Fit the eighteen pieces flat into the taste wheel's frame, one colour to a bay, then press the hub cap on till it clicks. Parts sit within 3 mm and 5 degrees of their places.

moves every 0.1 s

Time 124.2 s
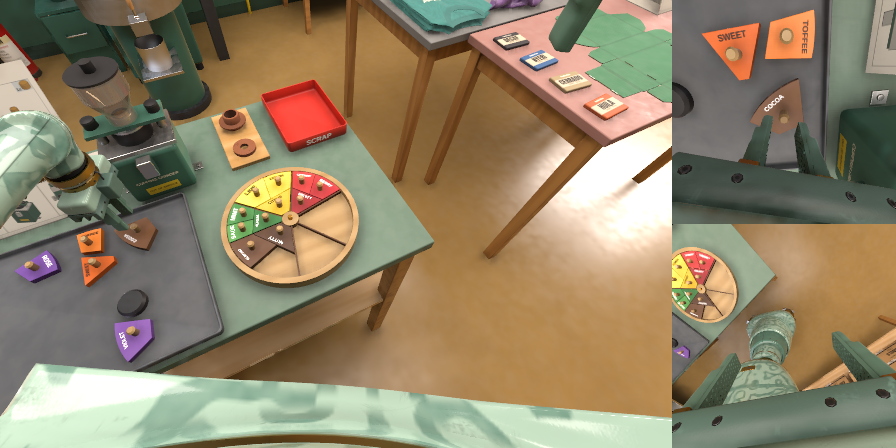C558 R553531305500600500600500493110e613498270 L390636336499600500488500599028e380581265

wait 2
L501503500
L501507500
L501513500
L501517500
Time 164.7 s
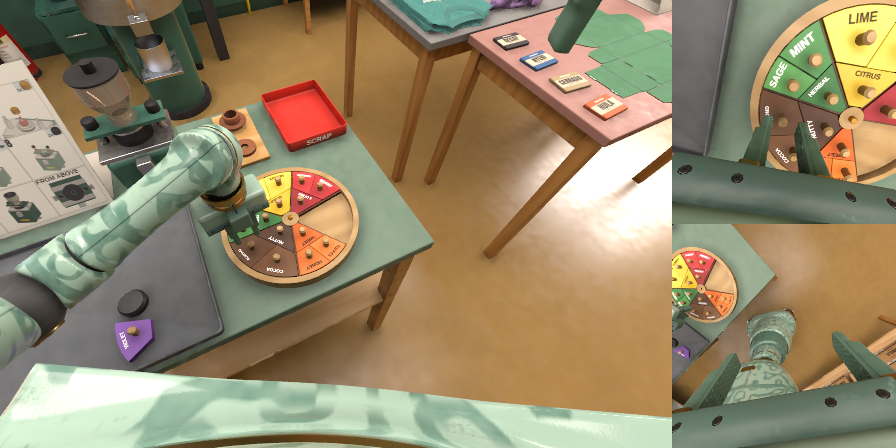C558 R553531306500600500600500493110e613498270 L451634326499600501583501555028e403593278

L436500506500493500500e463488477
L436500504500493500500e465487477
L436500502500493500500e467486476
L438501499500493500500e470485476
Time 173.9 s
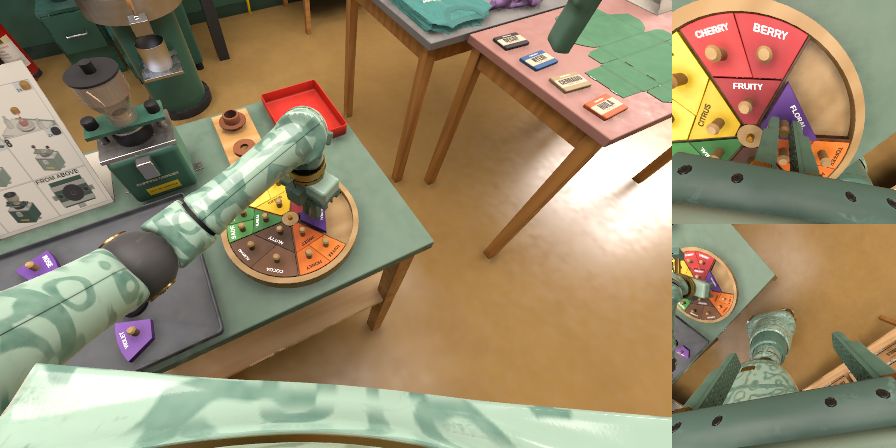C558 R553531306500600500600500493110e613498270 L485641343500600500581500441013e435593292

L499505499
L498505499
L498504500
L498503500
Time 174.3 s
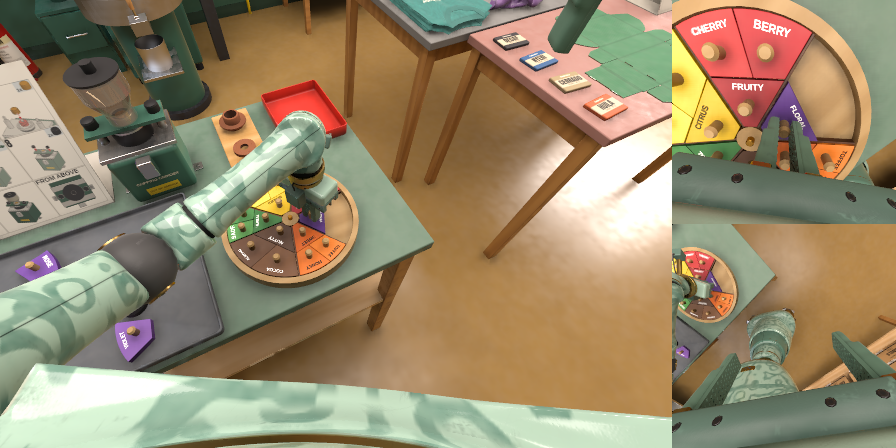C558 R553531306500600500600500493110e613498270 L485643343500600500581500441013e435593291

hold
hold
L498501499
hold
L498501499
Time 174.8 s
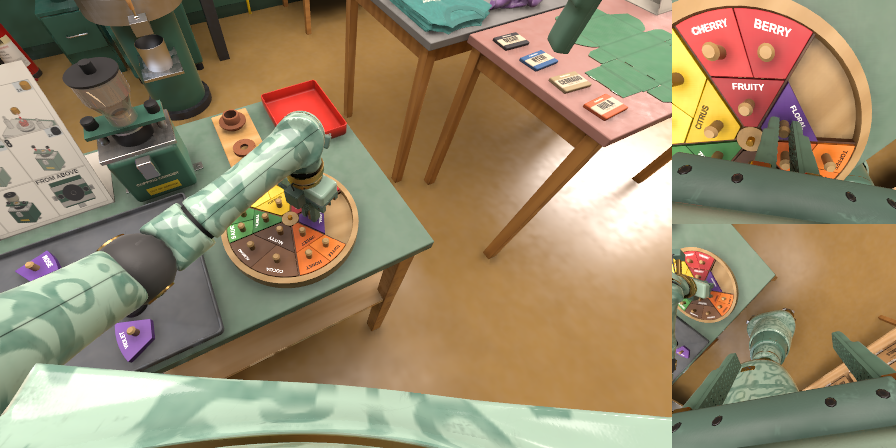C558 R553531306500600500600500493110e613498270 L484643343500600500581500441013e435593291

L497501499
hold
hold
L500500500500500500500
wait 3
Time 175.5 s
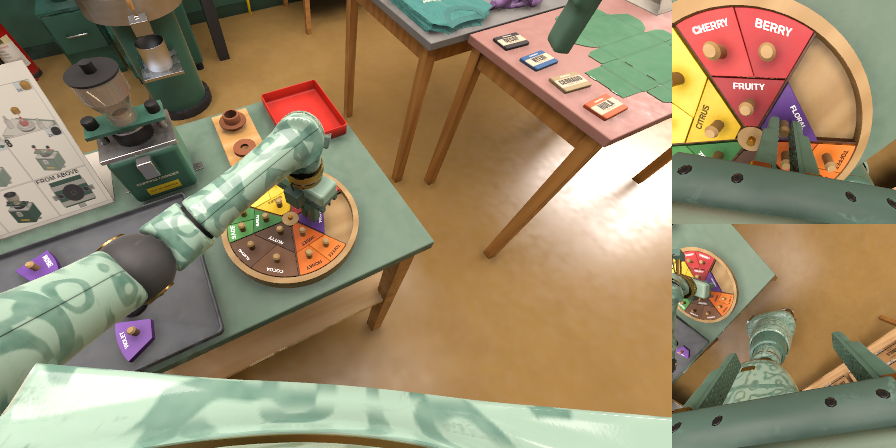C558 R553531306500600500600500493110e613498270 L484643343500600500581500441013e435593291

L499499499500500500512
hold
hold
L500496500
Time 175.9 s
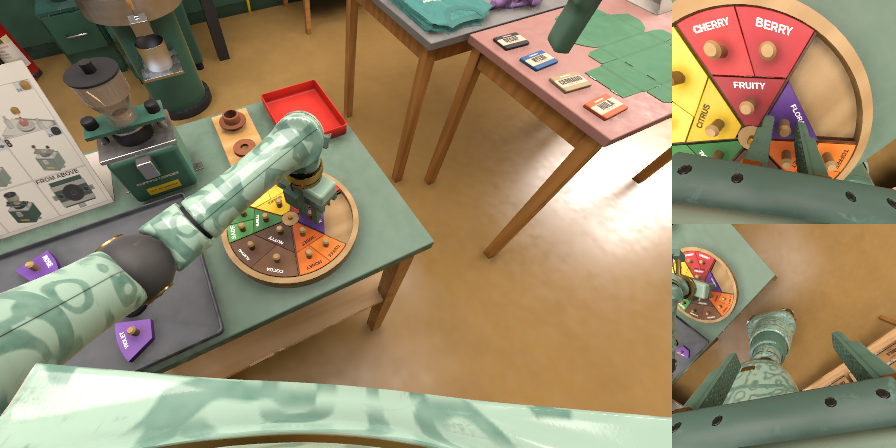C558 R553531306500600500600500493110e613498270 L484643343500600500581500441025e434593291

L499491500
L498485499500499501500
L496480499500498501500
L489482500500493500500
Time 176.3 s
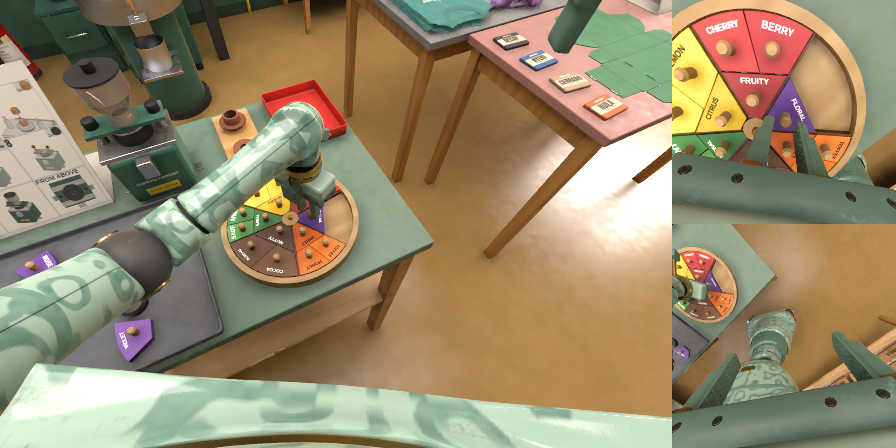C558 R553531306500600500600500493110e613498270 L483637343500600500581501442025e433592292

L478489501500486500503
L460496501499476500500
L446499501499467499500e464503488
L436500500499460499500e458502483
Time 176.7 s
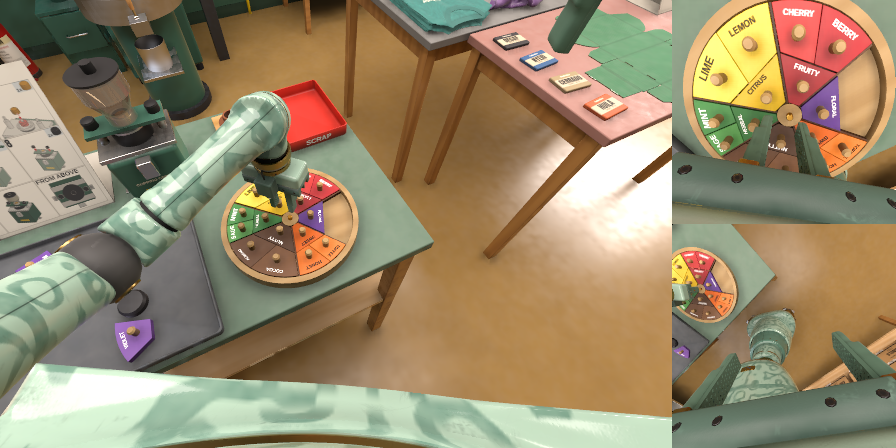C558 R553531306500600500600500493110e613498270 L468634344500600500596500472028e422592290

L433501498499457500500e457499481
L432500496499456500500e456496480
L432500494499456500500e458494478
L432501492499456500500e460492476
